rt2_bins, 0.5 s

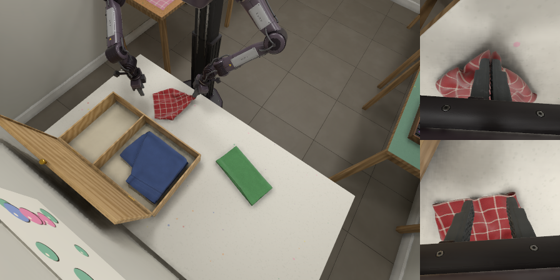R 462 -22 116, -9 8 -99, -73 -68 1, 40. L 264 198 56, 29 -25 -93, 67 75 0, 2. Base. Camera 937 681 1208, -39 -19 -90, -59 80 9

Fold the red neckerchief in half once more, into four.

0 119 169 92 117 118 141 172 128 128 128 128 128 128 254 128 128 128
